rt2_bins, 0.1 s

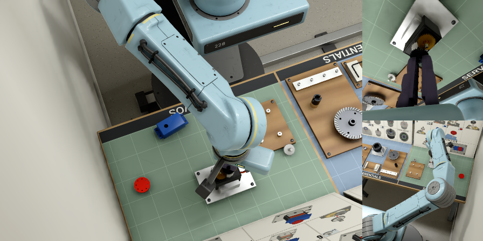R 558 -191 85, 0 0 -100, -64 -77 0, 6. Camera 825 -356 965, -40 11 -91, 35 94 -4

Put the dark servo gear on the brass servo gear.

0 128 128 127 128 128 128 254
